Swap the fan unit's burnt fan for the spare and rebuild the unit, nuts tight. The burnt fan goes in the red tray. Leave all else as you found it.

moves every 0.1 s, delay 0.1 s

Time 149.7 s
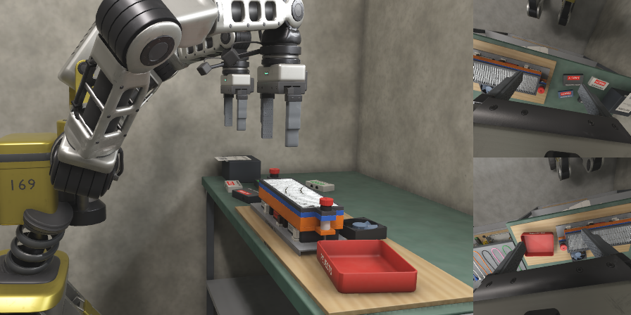C509 R514522452500600500473500596110e465480400 L494524538500600500473500596110e442483586

hold
B505500497
B518500490
B532500483
B538499480
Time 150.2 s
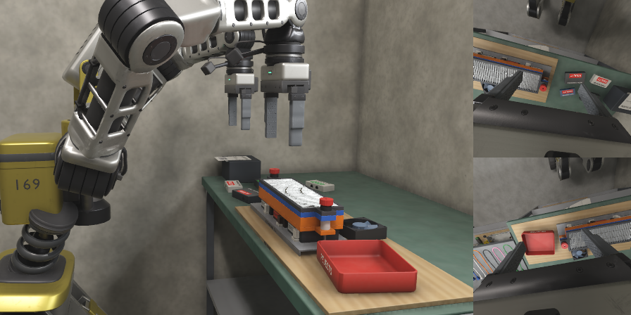C509 R522522450500600500476500597110e469480400 L505524537500600500476500597110e451483587

B532499483
B517500491
hold
hold
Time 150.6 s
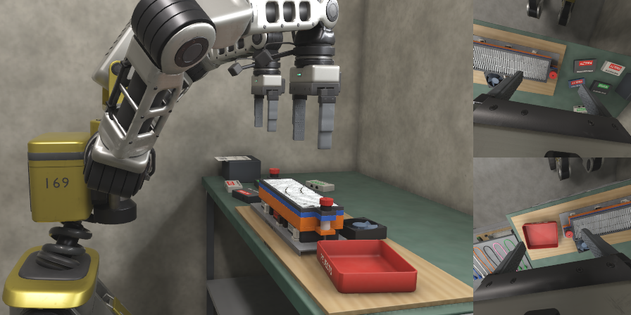C509 R527522449500600500479500598110e475480401 L513524536500600500478500598110e463483587

hold
hold
hold
hold
hold
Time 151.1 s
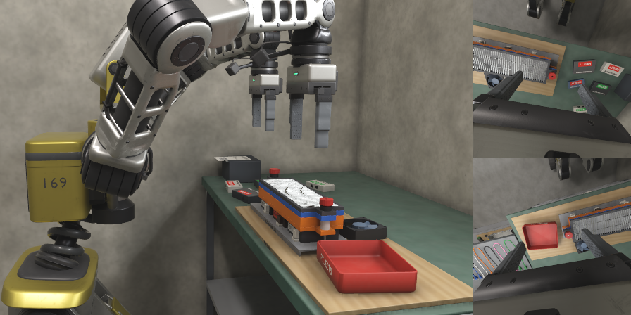C509 R527522449500600500478500598110e475480401 L512524536500600500478500598110e463483587

R500500499
R499498497501501500500
R498497495501503499500
R497496492502504499500
R497495490502504499500e490500493
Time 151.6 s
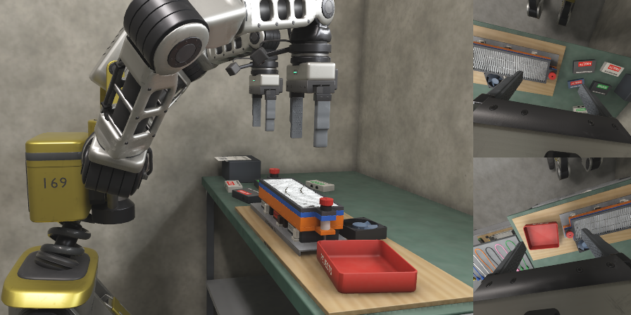C509 R526521446501600502483498598110e473481398 L512524536500600500478500598110e463483587

R496494488503505499500e487500492
R494493487504506499500e486502490
R493493485505507499500e485505488
R492493483506507499500e483506487
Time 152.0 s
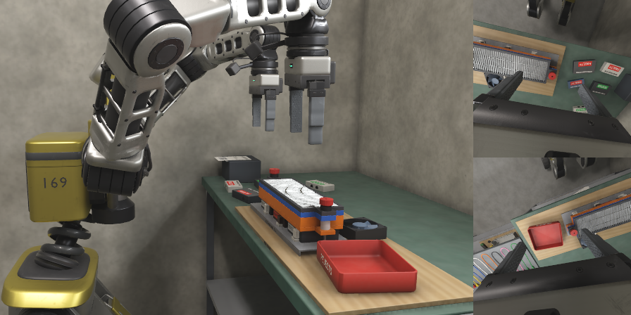C509 R523518440503600509492492599110e467482394 L512524536500600500478500598110e463483587

R491494482506508499500e482508486
R490494482507508500500e482510485
R489495483508508500500e482512484
R488495483509508500500e481514483
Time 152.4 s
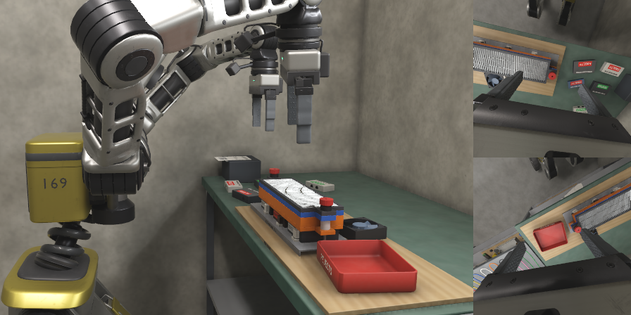C509 R519516433506598520504480598110e459486387 L512524536500600500478500598110e463483587

R487497484510508500500e481517483
R487498486511507501500e483520483
R487500488512506501500e485522484
R487501490512505501500e486524484
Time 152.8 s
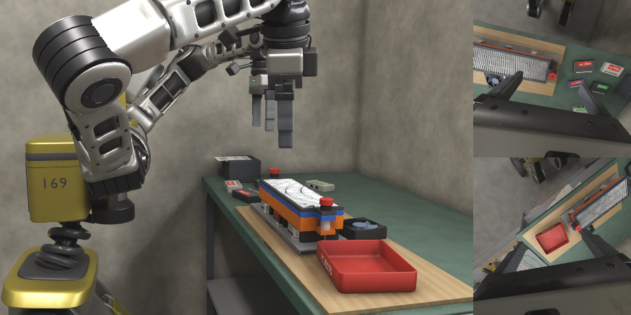C509 R513515427508593536514464592110e452495380 L512524536500600500478500598110e463483587

R487501492513504502500e489526485
R487502496513502502500e492527487
R488503499513500502500e495529488
R489503502513499503500e500528490
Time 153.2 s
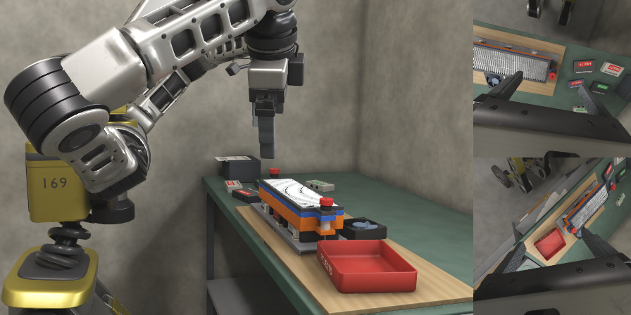C509 R508516425507586551517448584110e448507374 L512524536500600500478500598110e463483587

R490502505513498503500e504529491
R490502509513496503500e507529493
R491501512512494503500e511527495
R493500514511494504500e516526497
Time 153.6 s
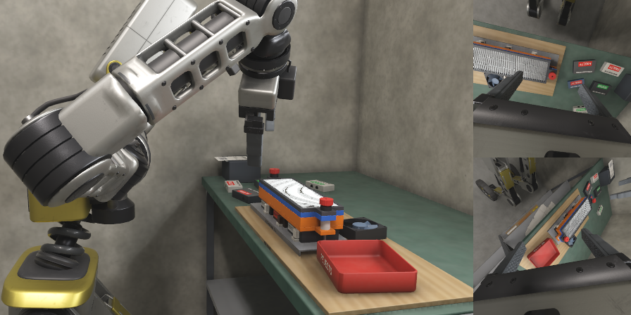C509 R504516429500574567515434573110e451520371 L512524536500600500478500598110e463483587

R495500516510495506500e522524499
R499500519509495509500e527521502
R503499523507496512500
R505499526505497515500e536514510
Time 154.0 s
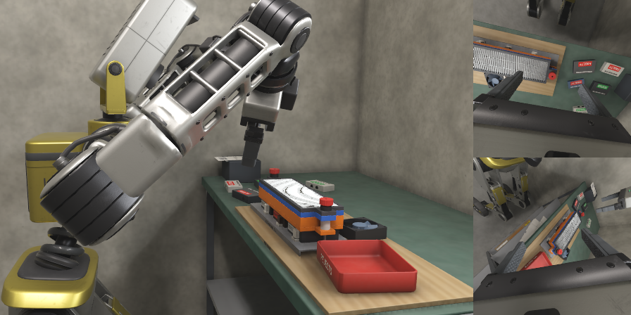C509 R504516438484563576522427565110e462529372 L512524536500600500478500598110e463483587

R506499529501498515500e537507511 Le500499501
R510502530496500515500e537500514 Le500501501
R516509530490504516500e538496518
R523517528484508515500e535492519 Le500500500
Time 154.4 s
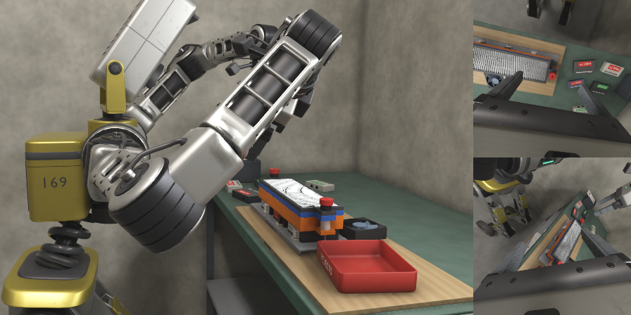C509 R508518450471563572536437569110e479530378 L512524536500600500478500598110e463482588

R526522524480512513500e530488519
R526523521478514510500e527485520
R525523519477515507500e524484520
R524521516477516505500e522482521
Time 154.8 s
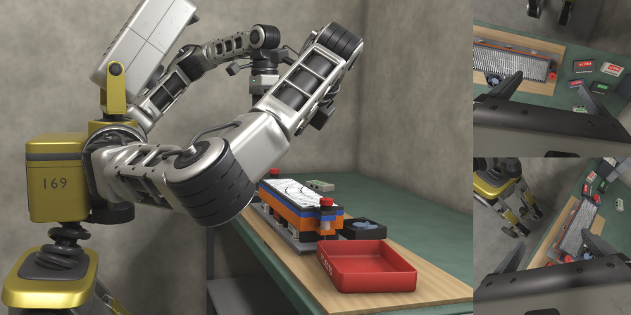C509 R520529460473581552561472574110e491524387 L512524536500600500478500598110e463483587

R522518514478516503500e518481520
R521515510479516500500e514479519
R520513507480516498500e512479519
R518510504481515497500e509481517
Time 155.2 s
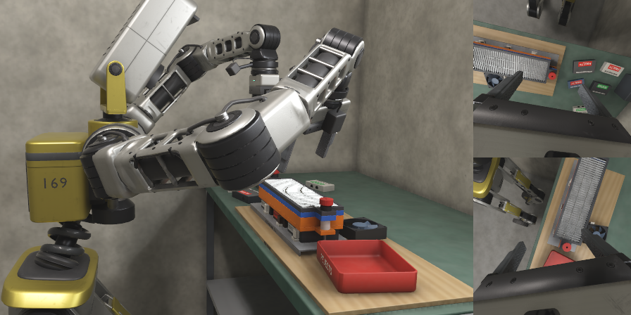C509 R528534464482593532576492565110e498515395 L512524536500600500478500598110e463483587

R516508502483514496500e508484516
R515505500485513495500e505483514
R514503499487512495500e503484512
R512502499489511495500e502486511
